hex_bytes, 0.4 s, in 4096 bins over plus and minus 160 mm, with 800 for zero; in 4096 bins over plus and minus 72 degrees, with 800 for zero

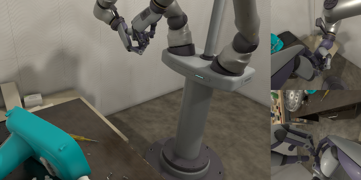R 83 340 1000, 99 4 -12, -9 85 -51, 0, tips 17 42 113, 24 57 114, 5 32 79, -11 28 71. L 62 308 980, 26 81 53, 93 -36 10, 18, tips 17 -34 137, 24 -69 139, 5 -68 138, -11 -30 86. Camera 1340, 3 49 87, 100 -5 0

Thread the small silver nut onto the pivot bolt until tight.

800800801800800800FFF8008008008008008008008008008008008007FE7F68007FE7FB329D697FF8057F37FA8097F3800800800800800800
